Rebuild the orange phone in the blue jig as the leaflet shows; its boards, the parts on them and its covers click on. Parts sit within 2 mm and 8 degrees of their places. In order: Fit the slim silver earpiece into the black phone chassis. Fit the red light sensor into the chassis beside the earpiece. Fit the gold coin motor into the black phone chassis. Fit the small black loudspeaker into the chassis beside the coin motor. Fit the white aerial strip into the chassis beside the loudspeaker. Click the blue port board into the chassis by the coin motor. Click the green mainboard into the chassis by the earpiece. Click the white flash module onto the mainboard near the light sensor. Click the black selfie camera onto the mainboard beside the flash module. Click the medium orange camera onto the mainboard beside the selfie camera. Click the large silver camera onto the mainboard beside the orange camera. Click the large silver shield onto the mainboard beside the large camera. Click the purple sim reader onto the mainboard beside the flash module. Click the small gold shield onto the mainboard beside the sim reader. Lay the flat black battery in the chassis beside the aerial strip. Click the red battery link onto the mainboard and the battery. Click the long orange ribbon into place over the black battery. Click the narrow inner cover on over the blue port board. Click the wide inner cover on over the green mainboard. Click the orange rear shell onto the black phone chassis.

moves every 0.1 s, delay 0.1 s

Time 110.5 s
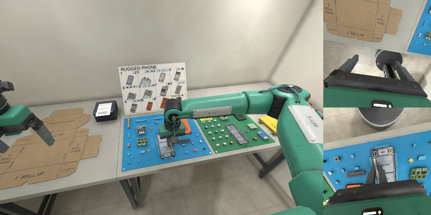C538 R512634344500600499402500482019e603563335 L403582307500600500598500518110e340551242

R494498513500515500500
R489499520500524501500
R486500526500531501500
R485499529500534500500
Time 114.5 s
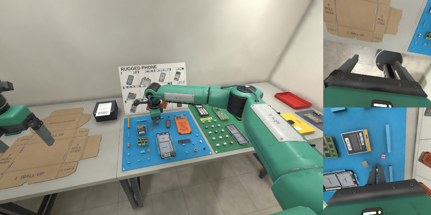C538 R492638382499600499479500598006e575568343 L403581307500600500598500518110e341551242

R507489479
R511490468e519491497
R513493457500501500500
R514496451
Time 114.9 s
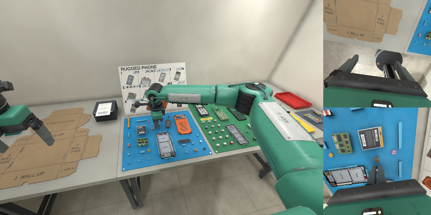C538 R495633369499600500480500598006e584564341 L403581307500600500598500518110e341551242

R515499449
R515500449
R515500449
R515501450
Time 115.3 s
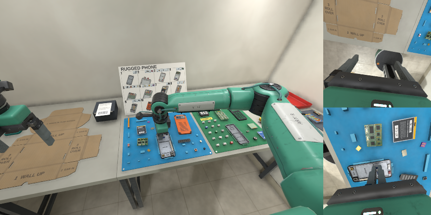C538 R501633347499600500480500598006e593564339 L403581307500600500598500518110e340551242

R514502454499501500500
R511504465
R507505476
R504505487500500500500
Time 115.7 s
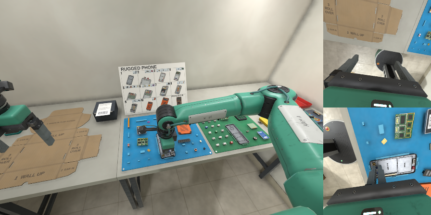C538 R505634333499600500481500598006e597565337 L403581307500600500598500518110e340551242

R502504495
hold
hold
hold
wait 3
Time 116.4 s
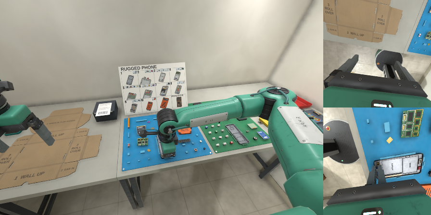C538 R506636330499600500481500598006e598567337 L403581307500600500598500518110e340551242

hold
R501500499e498498500
R501501499e498497501 Le500498501
R501502499
R501502498
hold
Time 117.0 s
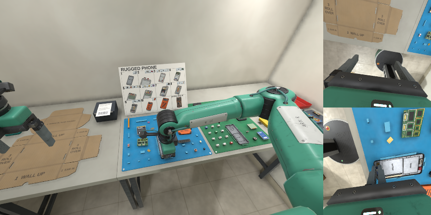C538 R506637330499600500481500598006e597566337 L403582307500600500598500518110e340550242

R501499499500500500510
R501499499500500500505
hold
R501499500
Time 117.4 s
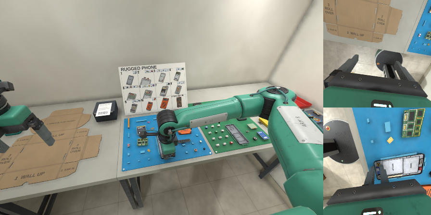C538 R506637330499600500481500598011e597566337 L403582307500600500598500518110e340550242

R501498500
R501497499
R501497499500500500506
hold
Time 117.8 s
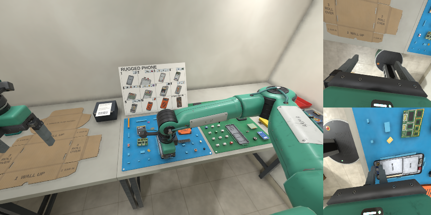C538 R506636330499600500481500598011e597566337 L403582307500600500598500518110e340550242

hold
R501499499
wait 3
R501499500500500500483
hold
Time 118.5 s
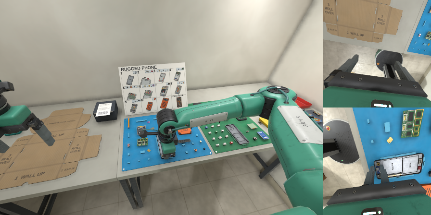C538 R506636330499600499481500598016e597566337 L403582307500600500598500518110e340550242

hold
hold
R502499500
R505500502
R507500504
